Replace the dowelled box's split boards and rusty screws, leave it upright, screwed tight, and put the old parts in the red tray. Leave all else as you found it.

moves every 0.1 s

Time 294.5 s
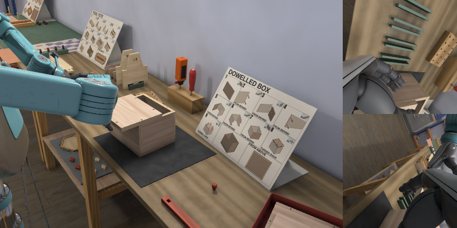C529 R438656504526594523430502571096t515488623i521602625m504606625e457588410 L425642556599496516497400491045t515484624i521423625m504423625e326584578

hold
hold
hold
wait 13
R505500503
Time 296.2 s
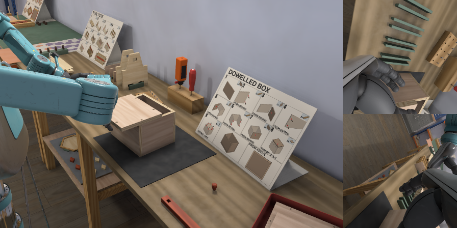C529 R438656504526594523430502571096t515488623i521602625m504606625e457588410 L425642557599496516497400491045t515484624i521423625m504423625e326584578

R511500507500500501500
R515501511
R517501514
R518500516
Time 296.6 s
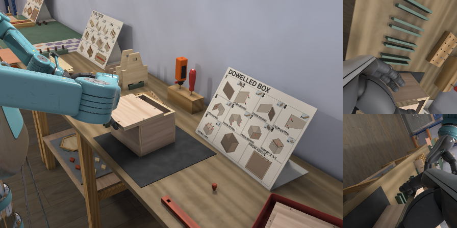C529 R443656508525594523429501571096t516488623i521603625m504606625e456589413 L425642556599496516497400491045t515484624i521423625m504423625e326584578

R517500515
R517499515
R516499514
R513500512
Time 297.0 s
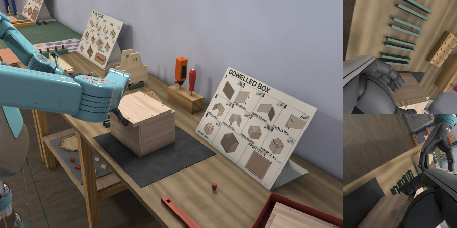C529 R450656514525594523429501571096t516488623i521603625m505606625e454591419 L425642556599496516497400491045t515484624i521423625m504423625e326584578

R510500508
R508500506m499500500
R507500505t498500499
R504500504
